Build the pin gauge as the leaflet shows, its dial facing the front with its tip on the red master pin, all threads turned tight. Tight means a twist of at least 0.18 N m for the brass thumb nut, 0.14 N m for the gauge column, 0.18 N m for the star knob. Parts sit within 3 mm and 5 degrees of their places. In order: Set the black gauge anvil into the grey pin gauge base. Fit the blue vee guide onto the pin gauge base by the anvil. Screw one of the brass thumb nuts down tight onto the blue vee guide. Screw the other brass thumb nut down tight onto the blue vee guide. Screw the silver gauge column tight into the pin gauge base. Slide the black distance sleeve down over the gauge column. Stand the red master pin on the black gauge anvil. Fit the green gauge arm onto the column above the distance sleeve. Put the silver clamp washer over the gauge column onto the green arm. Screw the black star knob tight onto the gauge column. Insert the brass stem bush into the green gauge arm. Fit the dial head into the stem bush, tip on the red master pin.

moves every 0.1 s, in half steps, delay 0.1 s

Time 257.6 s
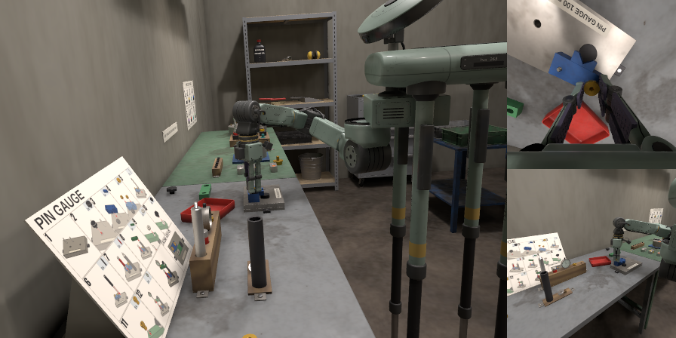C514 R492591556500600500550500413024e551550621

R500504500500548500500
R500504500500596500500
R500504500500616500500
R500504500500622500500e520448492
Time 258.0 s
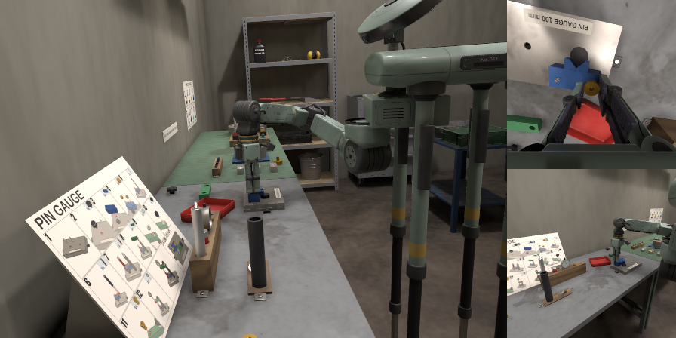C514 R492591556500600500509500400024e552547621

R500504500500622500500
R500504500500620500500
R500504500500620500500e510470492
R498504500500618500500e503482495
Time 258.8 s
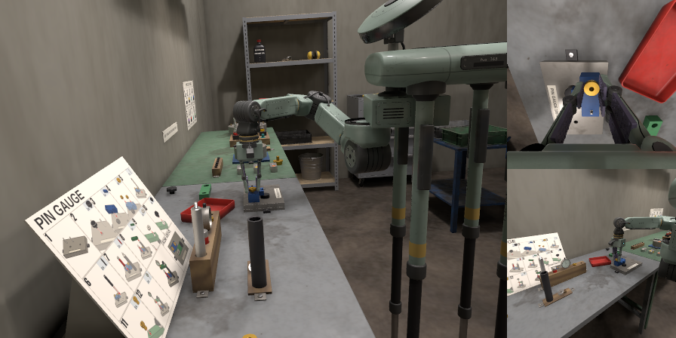C514 R492591556500600500400500507024e557535619

R498504500500622500500e498500500
R498504500500620500500e494504499
R498504500500622500500e498500500
R498504500500622500500e498506502
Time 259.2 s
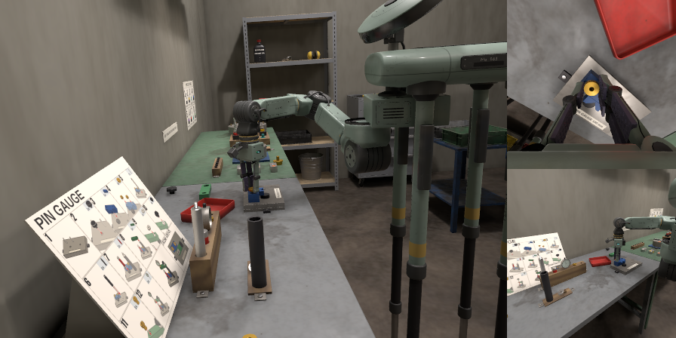C514 R492591556500600500442500582024e556535619

R498504500500618500500e500500500
R498504500500618500500e498506502
R498504502500620500500e502496498
R498504502500622500500e500500500
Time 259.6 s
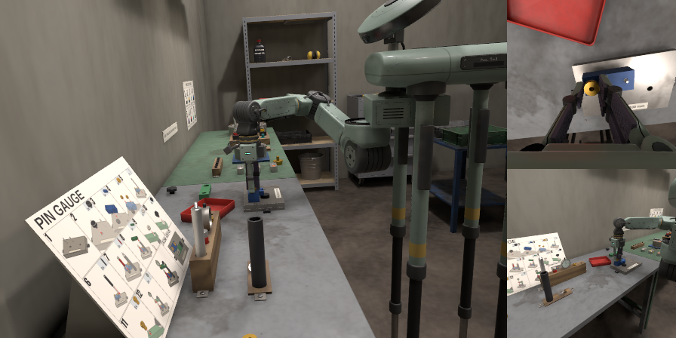C514 R492591555500600500524500597024e556535619

R498504502500620500500e500502502
R498504502500622500500e500502502
R498504502502622500500e498506502
R498504502502622500500e502498500
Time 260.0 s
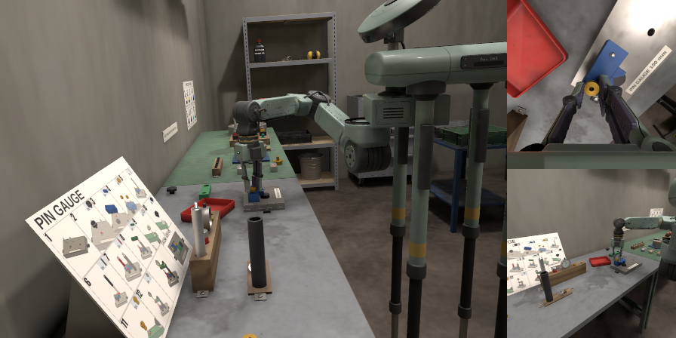C514 R492591555500600500590500544024e556535619

R500504502500620500500
R500504502500610500500
R500504502500572500500
hold
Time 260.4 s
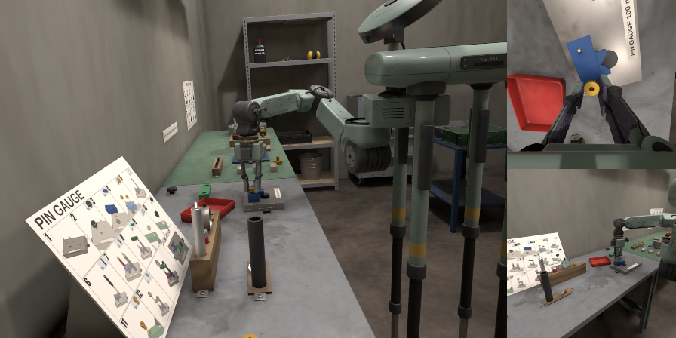C514 R492591556500600500594500466024e558530617

hold
hold
R500504500502452500517e490528510
R500504500502402500500
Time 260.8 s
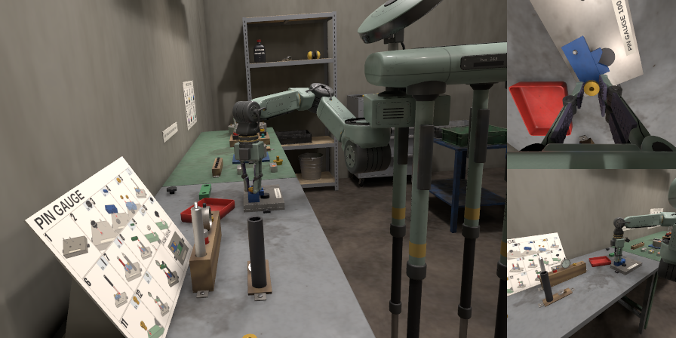C514 R492591556500600500593500464024e559528617

R500504500500380500500
R500500500500378500500
R500500500500380500500e479552510
R500500500500378500500
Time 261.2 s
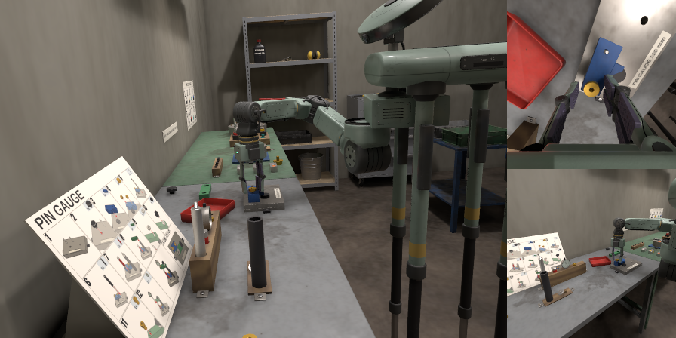C514 R492592556500600500588500548041e555539620

R500500500500378500500e489528504
R500500500500376500500e496510501
R500500500500376500500e502492498
R500500500500376500500e500500500
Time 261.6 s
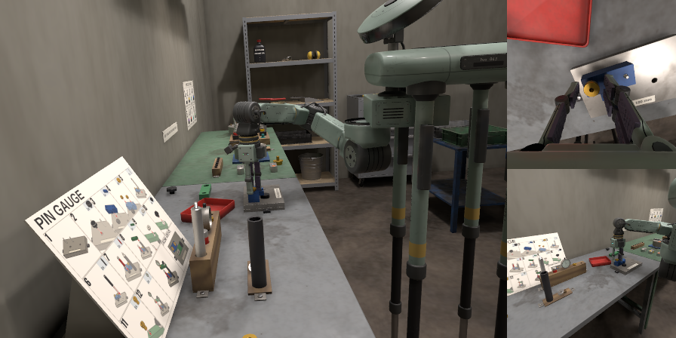C514 R492592556500600500517500598041e553546621

R500498500500378500500e500494498
R500500500500378500500e496506499
R500500500500380500500e500498500
R500500500500380500500e498506502
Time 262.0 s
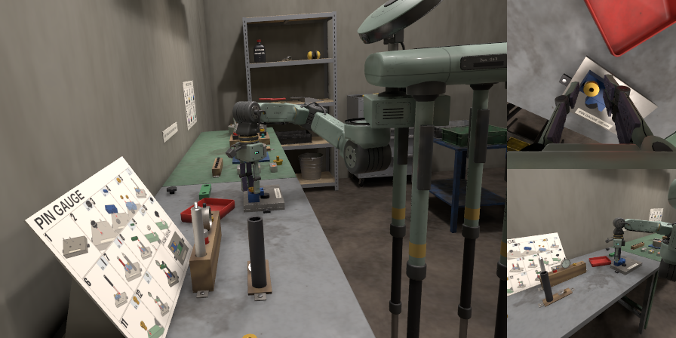C514 R492592556500600500434500575041e553545621

R500498500500378500500e502496500
R500500500500376500500e496506499
R500500500500378500500e500494498
R500500500500376500500e502496500
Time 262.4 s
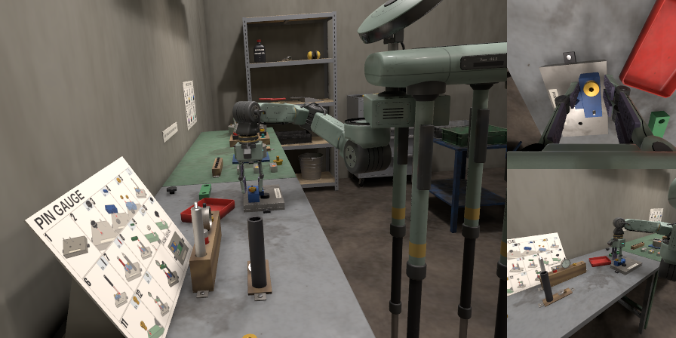C514 R492591556500600500400500496041e553546621

R500500500500376500500e502492498
R500500500500378500500e500502500
R500500500500376500500e502500500
R500500500500376500473e500504502
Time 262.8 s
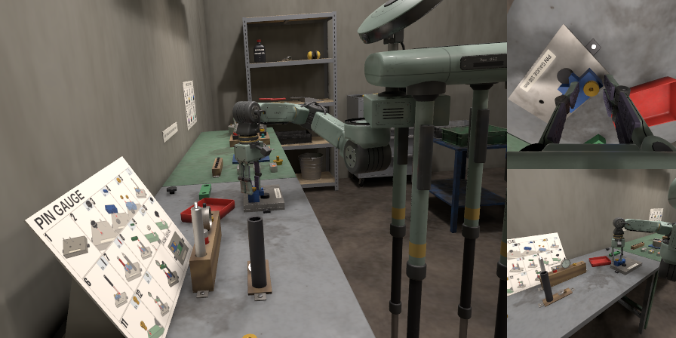C514 R492591556500600500441500420041e553545621

R500500500500376500500e500498500
R500500500500392500500
R500500500500476500500
R500500500500566500500e512468494
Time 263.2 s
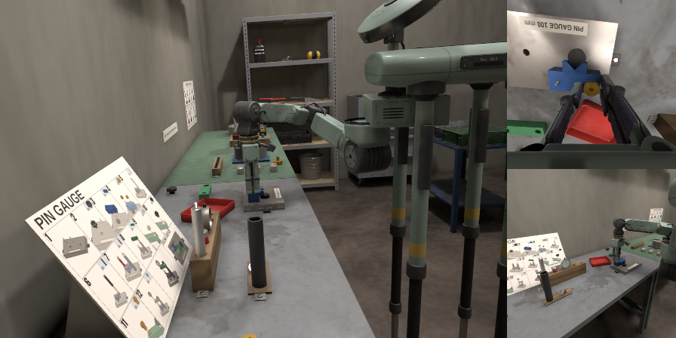C514 R492591556500600500515500401026e553546621

R500500500500614500500
R500500500500624500500e514462493
R500500500500624500500
R500500500500624500500e512464491
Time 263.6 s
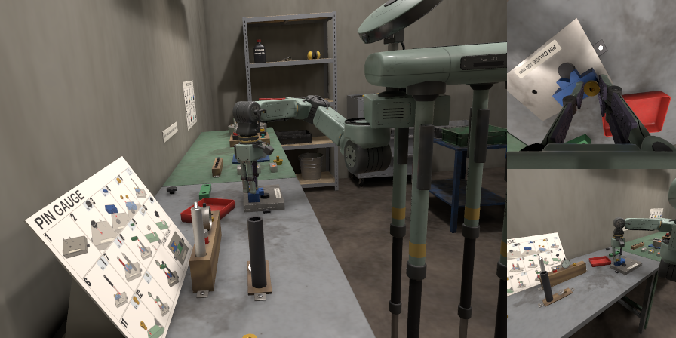C514 R492592556500600500440500420024e555539620

R500500500500622500500e507482495
R500500500500624500500e502496498
R500500500500622500500e498506502
R500500500500624500500e500498500
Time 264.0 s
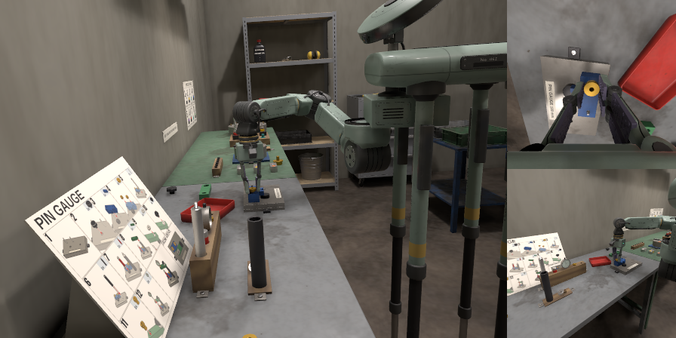C514 R492592556500600500400500498023e557534619

R500500500500620500500e500504502
R500500500500622500500e500500500
R500500500500624500500e500500500
R500500500502622500500e498502500
